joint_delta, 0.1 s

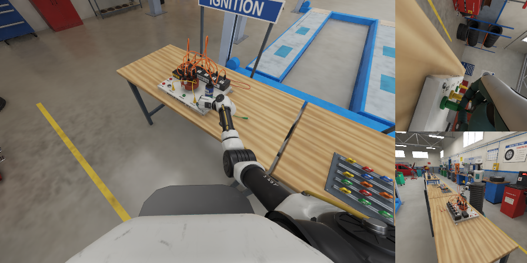R joints 37 -5 59 52 -49 -134, 701 -50 67, 89 7 -45, -7 100 2, 0, tips 15 39 105, 19 55 108, 7 45 63, -10 43 56, -22 42 51. Torso joints 374. Base. Head -1 55. Camera 68 -2 664, 56 -1 -83, -2 -100 0

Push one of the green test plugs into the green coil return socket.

R508505457517511472500t505517490i504480488m500500500r500500500l500500500 T499 B500500500
